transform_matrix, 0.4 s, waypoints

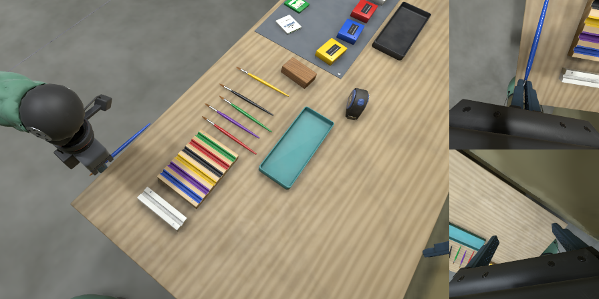R 864 142 246, 0 0 -100, 0 -100 0, 110. L 329 480 72, -1 0 -100, 66 -75 -1, 5. Camera 548 190 679, 9 43 -90, 99 -14 3
right matrix: 1.000 -0.001 -0.002 0.864 -0.001 -1.000 -0.003 0.142 -0.002 0.003 -1.000 0.246; gripper: 0.110
left matrix: 0.751 0.661 -0.007 0.329 0.661 -0.751 0.002 0.480 -0.004 -0.006 -1.000 0.072; gripper: 0.005

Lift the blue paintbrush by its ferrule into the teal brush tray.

right matrix: 1.000 -0.001 -0.001 0.864 -0.001 -1.000 -0.002 0.142 -0.001 0.002 -1.000 0.246
left matrix: 0.751 0.660 -0.008 0.329 0.660 -0.751 0.002 0.480 -0.005 -0.007 -1.000 0.093; gripper: 0.000
